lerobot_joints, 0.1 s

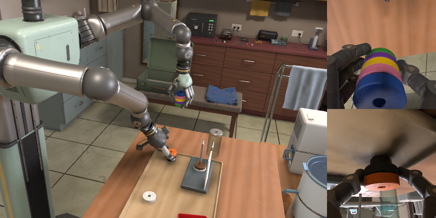R joints 89 -7 -123 88 -37 -31 55, 538 174 33, 48 33 -81, -57 82 -1, 41, tips 0 -30 145, 23 103 128, 0 28 146, -23 103 128. L joints 120 56 -125 105 -77 13 127, 508 358 196, 0 0 -100, -99 15 0, 41, tips 0 28 145, 23 -23 146, 0 -30 147, -23 -21 145. Torso joints 816. Base. Camera 830 -825 760, -29 85 -44, 94 35 6
{"right_j1.pos": 89.2, "right_j2.pos": -6.9, "right_j3.pos": -123.2, "right_j4.pos": 87.9, "right_j5.pos": -37.4, "right_j6.pos": -30.5, "right_j7.pos": 54.8, "right_grip.pos": 32, "right_thumb_x.pos": 0.0, "right_thumb_y.pos": -30.2, "right_thumb_z.pos": 144.6, "right_index_x.pos": 23.0, "right_index_y.pos": 103.0, "right_index_z.pos": 128.1, "right_middle_x.pos": 0.0, "right_middle_y.pos": 28.1, "right_middle_z.pos": 146.3, "right_ring_x.pos": -23.0, "right_ring_y.pos": 102.8, "right_ring_z.pos": 128.3, "left_j1.pos": 119.7, "left_j2.pos": 55.7, "left_j3.pos": -124.6, "left_j4.pos": 105.2, "left_j5.pos": -76.6, "left_j6.pos": 12.7, "left_j7.pos": 127.3, "left_grip.pos": 32, "left_thumb_x.pos": 0.0, "left_thumb_y.pos": 28.2, "left_thumb_z.pos": 144.7, "left_index_x.pos": 23.0, "left_index_y.pos": -23.2, "left_index_z.pos": 146.0, "left_middle_x.pos": 0.0, "left_middle_y.pos": -30.4, "left_middle_z.pos": 146.9, "left_ring_x.pos": -23.0, "left_ring_y.pos": -21.4, "left_ring_z.pos": 145.1, "t1.pos": 816.5, "forward.pos": 0.0, "left.pos": 0.0, "turn_left.pos": 0.0}

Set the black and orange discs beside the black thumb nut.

{"right_j1.pos": 89.2, "right_j2.pos": -6.9, "right_j3.pos": -123.1, "right_j4.pos": 87.9, "right_j5.pos": -37.5, "right_j6.pos": -30.7, "right_j7.pos": 54.9, "right_grip.pos": 33, "right_thumb_x.pos": 0.0, "right_thumb_y.pos": -31.3, "right_thumb_z.pos": 144.6, "right_index_x.pos": 23.0, "right_index_y.pos": 103.3, "right_index_z.pos": 127.8, "right_middle_x.pos": 0.0, "right_middle_y.pos": 28.7, "right_middle_z.pos": 146.1, "right_ring_x.pos": -23.0, "right_ring_y.pos": 102.8, "right_ring_z.pos": 128.2, "left_j1.pos": 119.7, "left_j2.pos": 55.7, "left_j3.pos": -124.6, "left_j4.pos": 105.2, "left_j5.pos": -76.6, "left_j6.pos": 12.7, "left_j7.pos": 127.3, "left_grip.pos": 21, "left_thumb_x.pos": 0.0, "left_thumb_y.pos": 19.0, "left_thumb_z.pos": 142.4, "left_index_x.pos": 23.0, "left_index_y.pos": -20.7, "left_index_z.pos": 145.0, "left_middle_x.pos": 0.0, "left_middle_y.pos": -18.4, "left_middle_z.pos": 143.9, "left_ring_x.pos": -23.0, "left_ring_y.pos": -21.7, "left_ring_z.pos": 144.9, "t1.pos": 816.6, "forward.pos": 0.1, "left.pos": 0.0, "turn_left.pos": 0.0}
